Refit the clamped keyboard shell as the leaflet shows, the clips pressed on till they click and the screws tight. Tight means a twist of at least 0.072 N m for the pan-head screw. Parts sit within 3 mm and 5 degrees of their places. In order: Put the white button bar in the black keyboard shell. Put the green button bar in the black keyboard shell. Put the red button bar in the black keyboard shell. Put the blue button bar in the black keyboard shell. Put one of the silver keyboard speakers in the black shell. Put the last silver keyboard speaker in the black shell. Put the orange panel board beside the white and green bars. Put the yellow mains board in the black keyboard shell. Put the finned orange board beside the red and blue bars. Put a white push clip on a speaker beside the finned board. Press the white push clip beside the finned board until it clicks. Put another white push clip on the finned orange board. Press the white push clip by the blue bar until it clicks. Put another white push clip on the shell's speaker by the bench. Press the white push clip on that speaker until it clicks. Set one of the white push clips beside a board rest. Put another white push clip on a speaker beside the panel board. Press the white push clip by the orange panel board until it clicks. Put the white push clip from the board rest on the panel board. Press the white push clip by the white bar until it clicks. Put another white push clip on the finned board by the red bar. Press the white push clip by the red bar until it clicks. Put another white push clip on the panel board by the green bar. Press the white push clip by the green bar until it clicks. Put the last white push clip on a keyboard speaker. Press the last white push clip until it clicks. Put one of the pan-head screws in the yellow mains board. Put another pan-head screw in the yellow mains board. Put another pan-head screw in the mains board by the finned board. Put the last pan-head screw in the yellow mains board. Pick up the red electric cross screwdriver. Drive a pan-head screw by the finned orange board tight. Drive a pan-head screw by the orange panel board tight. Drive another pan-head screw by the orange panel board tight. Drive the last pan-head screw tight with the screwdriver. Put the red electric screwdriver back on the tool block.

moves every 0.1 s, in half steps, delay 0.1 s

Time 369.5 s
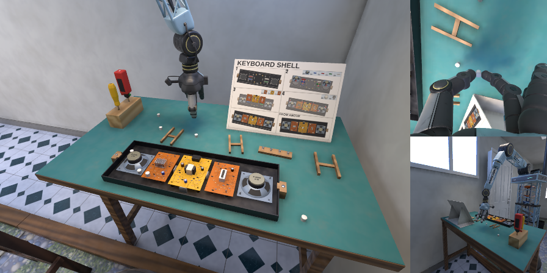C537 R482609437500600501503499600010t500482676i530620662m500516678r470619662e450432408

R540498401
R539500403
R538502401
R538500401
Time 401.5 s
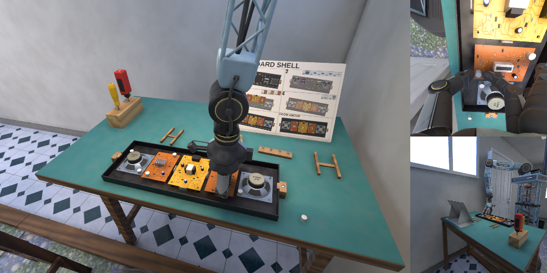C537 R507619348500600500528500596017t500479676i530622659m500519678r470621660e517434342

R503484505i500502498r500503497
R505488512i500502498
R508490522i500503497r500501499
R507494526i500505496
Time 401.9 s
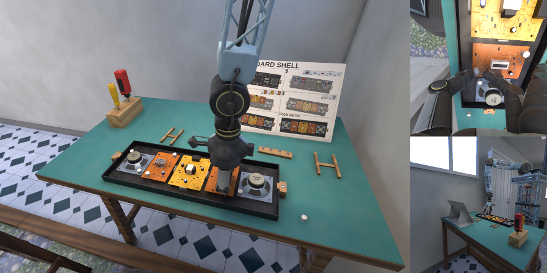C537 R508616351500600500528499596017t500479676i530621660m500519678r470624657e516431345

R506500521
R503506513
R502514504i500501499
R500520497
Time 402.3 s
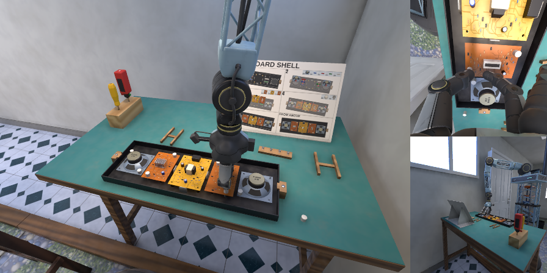C537 R509616354500600500528500596016t500479675i530625657m500519678r470624657e514432349

R500524497
R500528497
Rt500496503
R500526503t500494504
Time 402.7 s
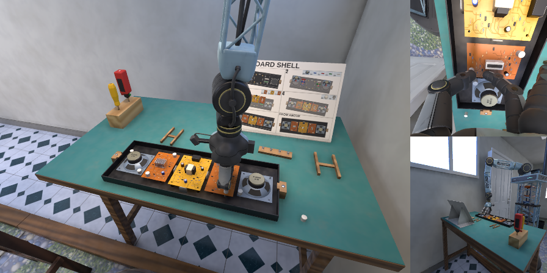C537 R508617353500600499528501596013t500483673i530625657m500519678r470624657e513433350

Rt500493505
Rt500492505
R502522504t500491506
R502506504t500490506
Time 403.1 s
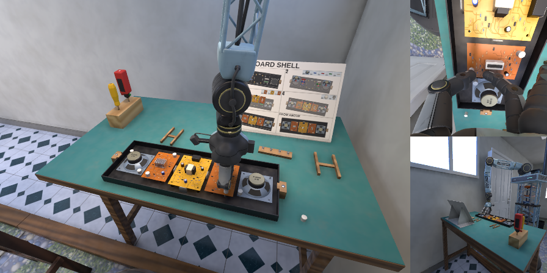C537 R508617353500600498528502596014t500482674i530625657m500519678r470624657e513432351

R505484504t500488506m500502500
R514462496t500487504m500504500
R529442487t500495500
R550444474t500502498
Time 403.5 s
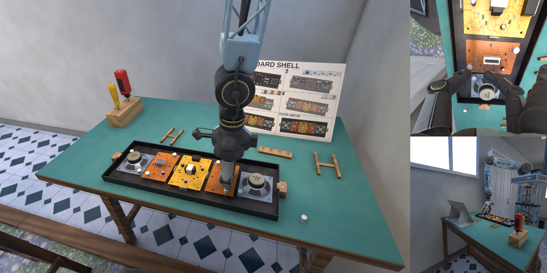C537 R512609352501600500528500596029t500470679i530625657m500522678r470624657e513424347

R573458462t500504497
R588476453t500504498
R592490449
R591502450t500501499
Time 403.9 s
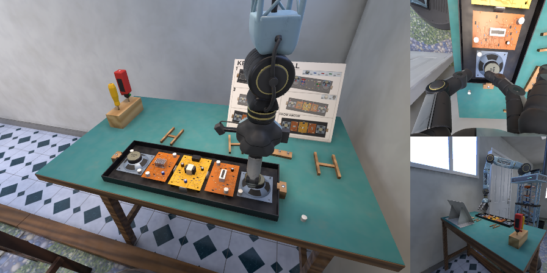C537 R530603343500600500528499596025t500474676i530625657m500523678r470624657e515419338

R591512450500502500500
R589522452e520536473
R585532454e520546475
R573546462e523558472
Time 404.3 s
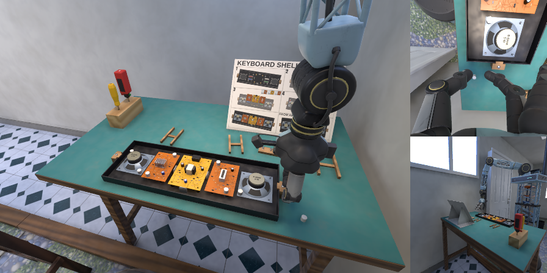C537 R549608333500600501528500596025t500475676i530625657m500523678r470624657e519427331

R559556466e521566478
R535554480e516560484
R514544493e509544492
R503524500e505526497
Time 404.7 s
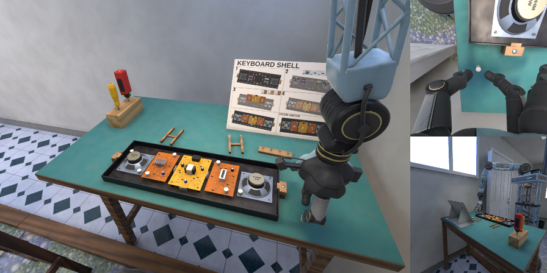C537 R558619328499600501529500596025t500475676i530625657m500523678r470624657e523439328

Re501506498
hold
hold
R498510499
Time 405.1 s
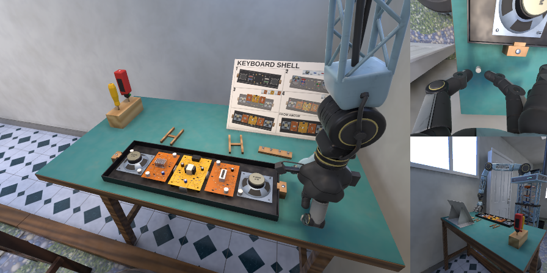C537 R558620328500600501529499596025t500475676i530625657m500523678r470624657e523440328

R498520499
R497524500
R499520502t500501500m500498500
R500512500t500505500m500494500
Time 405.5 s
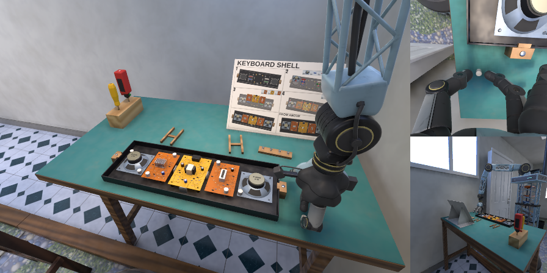C537 R558625328500600500529500596025t500475676i530625657m500523678r470624657e524445328

R500504500
Rt500505500m500494500
Rt500505500m500494500
Rt500505500m500494500
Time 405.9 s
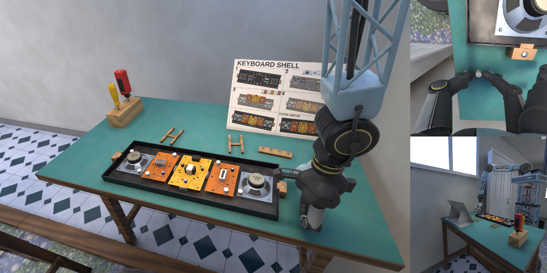C537 R558625328500600501529499596012t500480676i530625657m500516678r470624657e524445328

Rt500505500m500494499
Rt500501499i500498502m500496498r500498502
Ri500496504r500495504
Rr500494505
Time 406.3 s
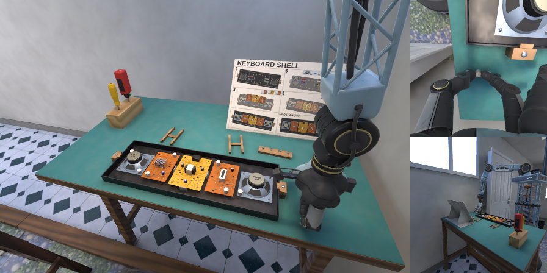C537 R558625328500600501529499596010t500481676i530623658m500514678r470623659e524445328

Rm500497499r500494505
R500498500
R499480502
R498458506i500498501m500498499r500498501
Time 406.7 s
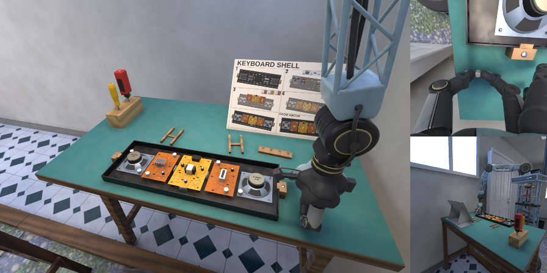C537 R558624328500600501529499596010t500481676i530621660m500514678r470617663e524443328

R492440525500496500500
R480436546499492502500i500498501
R471444572499490502500i500497503
R464460590500488500500
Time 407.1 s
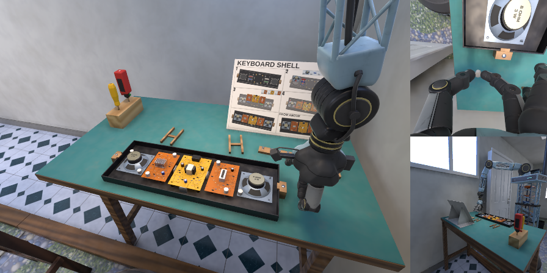C537 R554611337500600500524500597010t500481676i530618662m500514678r470615664e519431335

R464478597500486500500
R462496596499486502500i500502499
R468518585499488502500
R474538566500490500500
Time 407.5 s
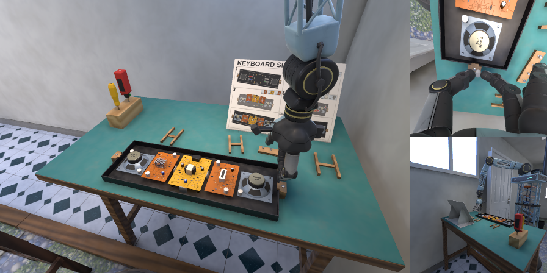C537 R546610358500600500514500599010t500481676i530617663m500514678r470615664e512430351

R483546536
R494542513
R497526503
hold
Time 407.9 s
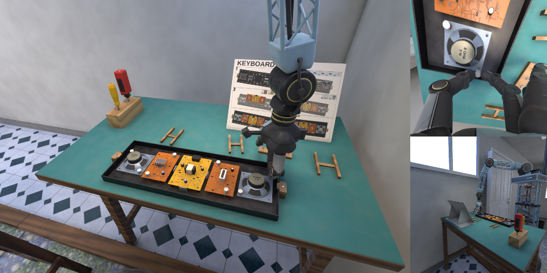C537 R544618363500600500512500599010t500481676i530618663m500514678r470615664e512438355

hold
hold
R501500498
hold
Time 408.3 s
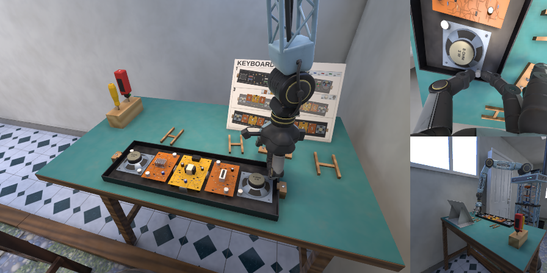C537 R544618363500600500512500599010t500481676i530618663m500514678r470615664e512438354

R501500498
hold
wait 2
R500508500
R500514500i500501499m500499500
